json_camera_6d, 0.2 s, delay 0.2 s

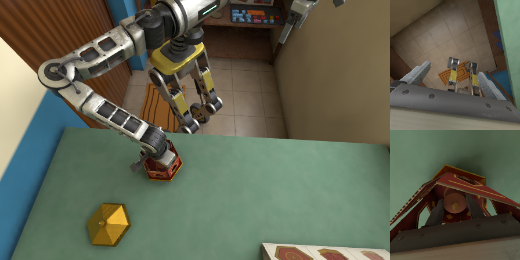R -126 124 720, -3 46 89, -84 -49 23, 50. L 353 -363 694, -3 46 89, -68 64 -36, 110. Base. Camera 745, 3 -46 -89
{"right": {"position": [-0.126, 0.124, 0.720], "rotation": [-0.537, 0.740, -0.405, -0.843, -0.487, 0.228], "gripper": 0.050}, "left": {"position": [0.353, -0.363, 0.694], "rotation": [0.735, 0.611, -0.295, -0.678, 0.643, -0.356], "gripper": 0.110}, "base": [0.000, 0.000, 0.000]}

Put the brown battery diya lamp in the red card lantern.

{"right": {"position": [-0.126, 0.133, 0.737], "rotation": [-0.538, 0.740, -0.405, -0.843, -0.487, 0.230], "gripper": 0.040}, "left": {"position": [0.353, -0.363, 0.694], "rotation": [0.734, 0.611, -0.295, -0.678, 0.643, -0.356], "gripper": 0.110}, "base": [0.000, 0.000, 0.000]}
